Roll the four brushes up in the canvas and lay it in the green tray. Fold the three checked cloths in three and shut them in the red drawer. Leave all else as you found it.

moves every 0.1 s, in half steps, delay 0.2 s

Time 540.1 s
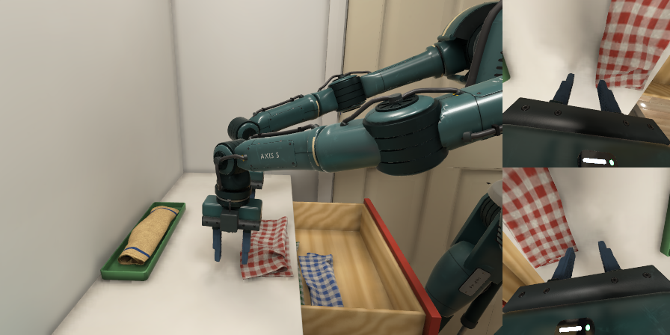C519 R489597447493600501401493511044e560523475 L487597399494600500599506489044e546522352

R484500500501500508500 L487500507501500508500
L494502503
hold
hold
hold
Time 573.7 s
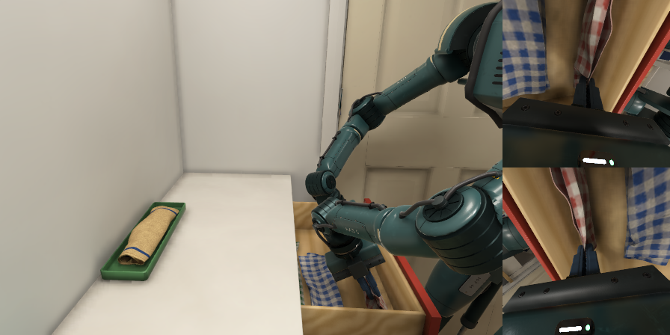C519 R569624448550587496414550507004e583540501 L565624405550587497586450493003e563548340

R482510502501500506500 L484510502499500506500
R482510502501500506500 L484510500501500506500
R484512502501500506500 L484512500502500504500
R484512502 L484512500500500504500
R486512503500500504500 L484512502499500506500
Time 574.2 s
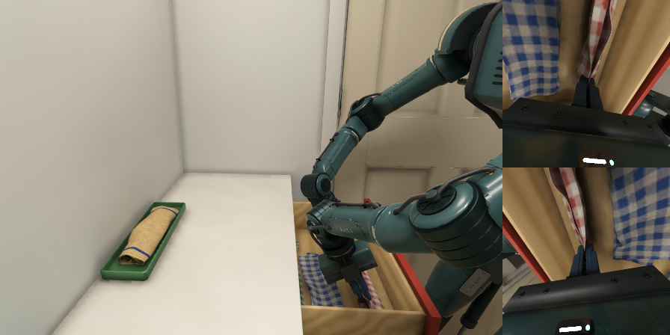C519 R564627448546589497412546507004e582541499 L561627405546589497588454493003e562548343

R484512502499500506500 L484514500499500506500
R484514502501500506500 L486514501501500506500
R486514503501500506500 L488514501501500506500
R488514503499500506500 L488514501499500506500
R488512503499500506500 L488512501499500506500
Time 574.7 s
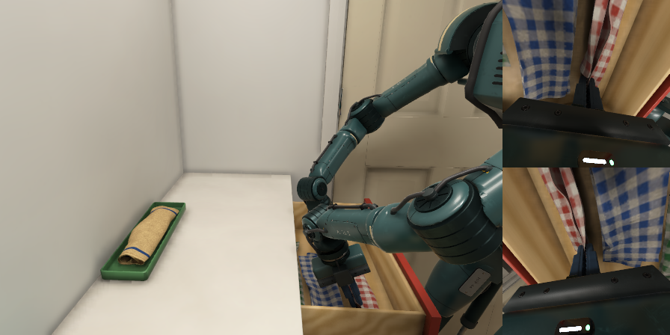C519 R560630449542591497409542507004e581542497 L557630406541591497591459493003e562548345

R490510501501500506500 L490510499
R494506499 L494508499500500504500
hold
hold
hold
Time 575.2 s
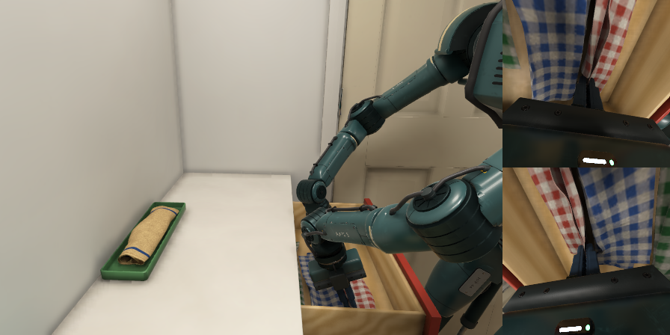C519 R557633449537593497408538508004e581543496 L554633406537593497592463493003e562548346

R500500502500500500518 L500500500500500500518
R502498500 L500498500
hold
R500498500
R496496502500500502500 L498496500500500502500
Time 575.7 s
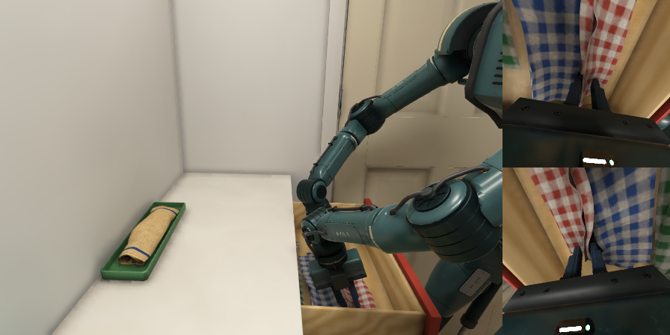C519 R558633449537593497408538507021e581543496 L554633406537593497593463493021e562548346

R492494501500500504500 L494492501500500504500
R486488501501500510500 L488486501501500510500
R482480502502500516500 L482480500503500514500
R482472502500500518500 L482474502502500516500
R484470500500500516500 L484470502500500516500
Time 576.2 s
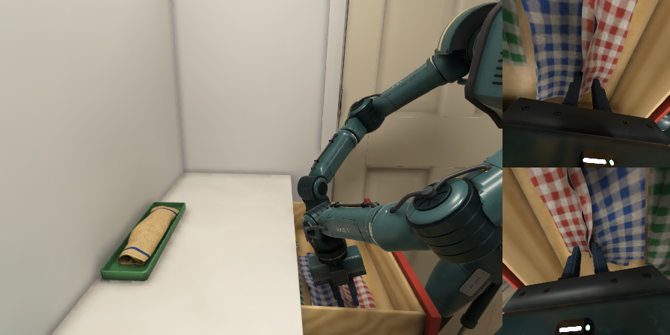C519 R555631449532595498406532508022e581542497 L552631406532595498594468493021e561547344

R490468501501500514500 L488466501501500514500
R494466499501500512500 L492466499501500512500
R496464498501500510500 L498466500501500512500
R498466498501500510500 L498464498501500510500
R498466498501500510500e500480518 L498464498501500510500e488480483
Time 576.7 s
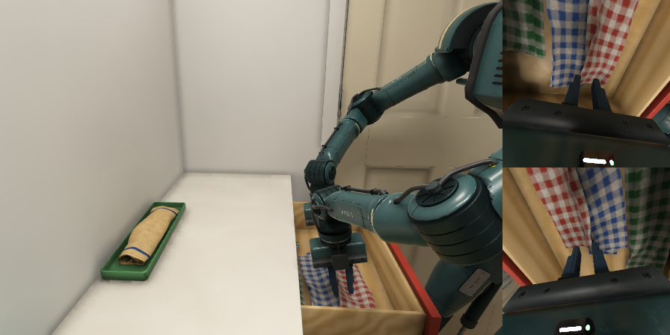C519 R552622449518598499402518508022e583537504 L549622406519598499598481493021e559544338

R498466498501500510500 L498466498501500510500
R498464498501500510500 L498466498501502508500
R500466498501500508500 L499466494499500508500
R500466496499500506500 L499466490499500506500
R500466498500500504500 L499466488502500504500
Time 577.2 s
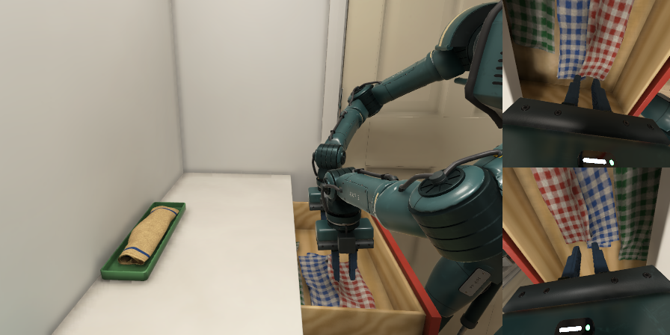C519 R552612449508600500401508508022e584532509 L549612405509600500599491492021e556539333

R500468498502500504500 L499466486500500504500
R500468496502500504500 L499466486500500504500
R500466496500500504500 L499468486500500504500
R502466496500500504500 L499468486500500504500
R502470496502500504500 L499470488502500504500
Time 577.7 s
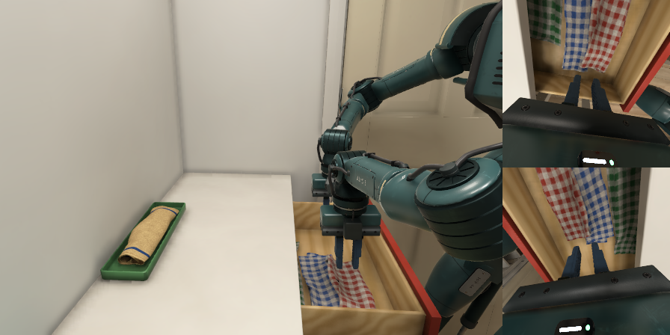C519 R552602448504600500400504508022e584529511 L548603402504600500600496492021e555535328

R500474496500500504500 L499472490502500504500
R500478498500500502500 L499478492500500504500
R500486500 L501486494
R500494500
hold
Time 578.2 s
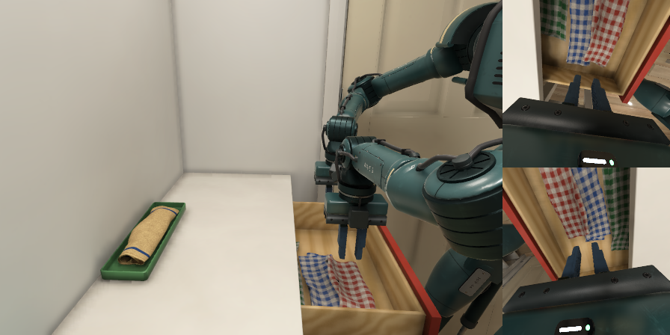C519 R552595447500600500400500508022e584526513 L548595399500600500600500492021e554532324

R500500500500500502500 L500500500
hold
hold
B499500500
B490500500
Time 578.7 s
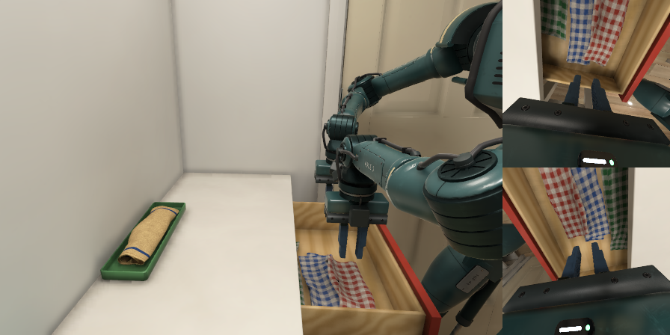C519 R552595447500600500400500508022e584526513 L548595398500600500600500492021e554532323

B476500500
B462500500
B454500500
B455500500
B466500500
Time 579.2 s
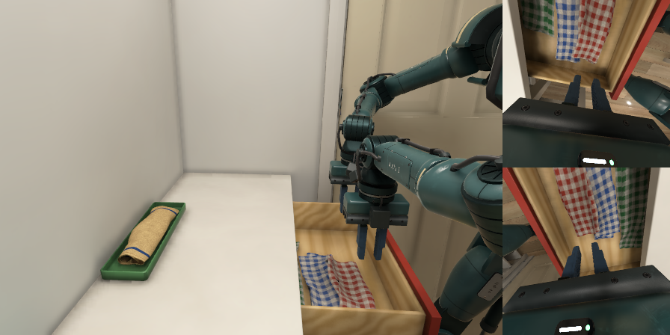C519 R564595446500600500400500508022e593526512 L560595397500600500600500492021e563532322

B482500500
hold
hold
hold
hold
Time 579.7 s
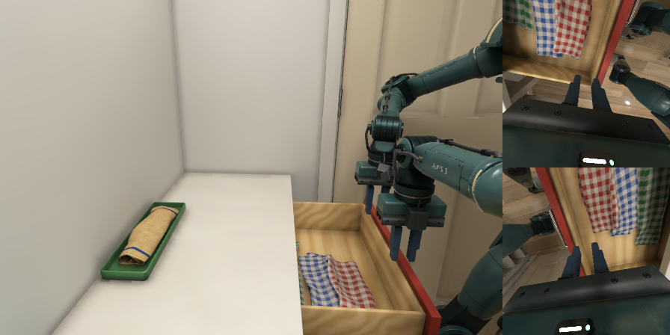C519 R577595445500600500400500508022e609526511 L573595396500600500600500492021e579532321

hold
hold
R506502499500500502492
R516506496500500504500
R527510493501500506500
